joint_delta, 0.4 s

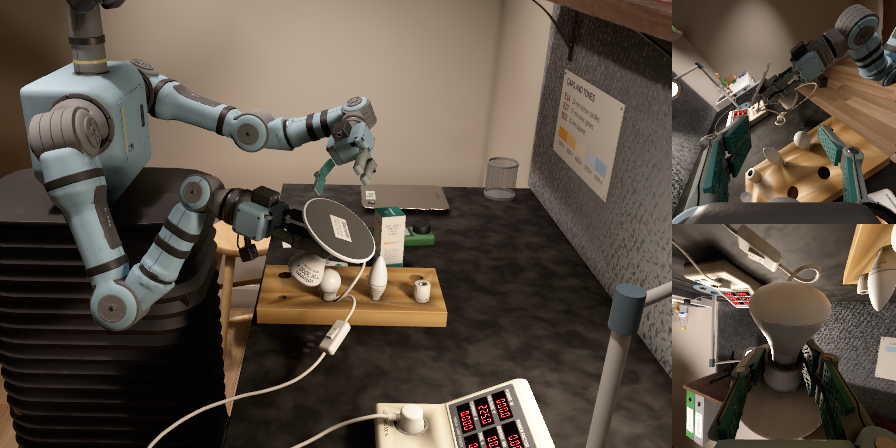R joints 13 16 138 -15 -78 18, 482 -339 193, 90 -38 -20, 37 92 -8, 45. L joints 68 -14 41 68 -95 -100, 505 -120 220, -17 -94 -30, -84 30 -45, 84. Torso joints 211. Camera 495 -1289 646, 0 91 -40, 100 1 2

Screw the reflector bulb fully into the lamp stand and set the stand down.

R463533477499554211485 L498500506500498503500
